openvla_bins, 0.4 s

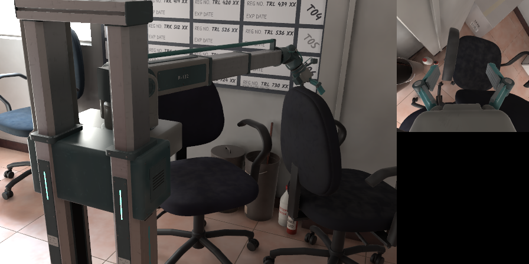R 533 -172 1846, 60 75 27, 39 1 -92, 96. Base. Camera 1282, 1 -94 -34

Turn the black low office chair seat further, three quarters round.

133 174 171 121 155 139 255 128 128 128
